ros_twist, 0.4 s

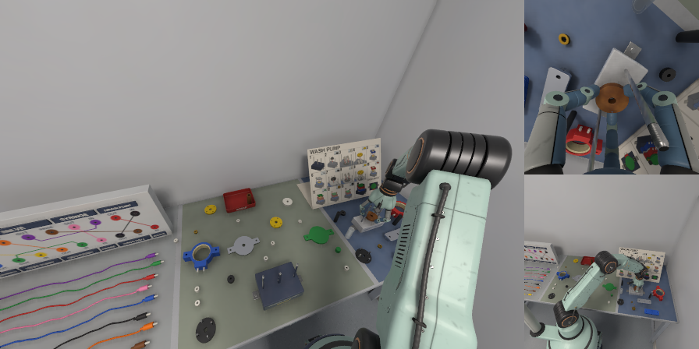R 352 -431 65, 0 1 -100, 100 -1 0, 41, tips 0 -28 146, 24 13 146, -25 16 146. Base. Camera 53 182 700, 73 -24 -64, -32 -95 0

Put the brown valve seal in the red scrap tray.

twist: {linear: {x: 0.001, y: 0.001, z: 0.110}, angular: {x: 0.00, y: 0.00, z: 0.00}}
gripper: {position: 0.026}
thumb: {thumb_x: 0.000, thumb_y: 0.000, thumb_z: 0.000}
index: {index_x: 0.000, index_y: 0.000, index_z: 0.000}
middle: {middle_x: -0.002, middle_y: -0.004, middle_z: -0.001}
cmd_vel: {linear: {x: 0.000, y: 0.000}, angular: {z: 0.000}}
